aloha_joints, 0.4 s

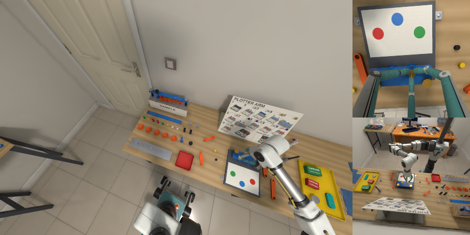R joints 110 61 -82 117 99 -101 -8, 578 -292 869, 0 0 -100, 44 90 0, 11, tips 0 -10 199, 10 6 199, -12 8 200. Torso joints 180. Base. Camera 240 23 1679, 44 24 -87, 47 -88 -1
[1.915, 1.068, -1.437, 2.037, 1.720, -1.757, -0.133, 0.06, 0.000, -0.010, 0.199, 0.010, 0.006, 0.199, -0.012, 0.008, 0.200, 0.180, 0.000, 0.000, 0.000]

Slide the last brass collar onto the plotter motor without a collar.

[1.896, 1.074, -1.443, 2.046, 1.701, -1.740, -0.134, 0.00, -0.001, -0.003, 0.196, -0.006, 0.003, 0.194, 0.012, -0.004, 0.189, 0.180, 0.000, 0.000, 0.000]
